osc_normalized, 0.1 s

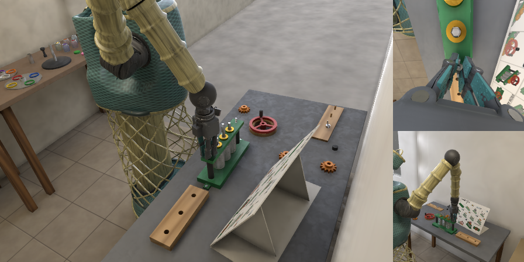R 517 -325 152, 0 1 -100, 94 -34 0, 12. Base. Camera 982 -1028 862, -47 65 -59, 85 52 -10

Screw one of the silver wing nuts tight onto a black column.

[0.000, 0.001, 0.003, 0.000, -0.001, -0.307, 1.00, 0.000, 0.000, 0.000]
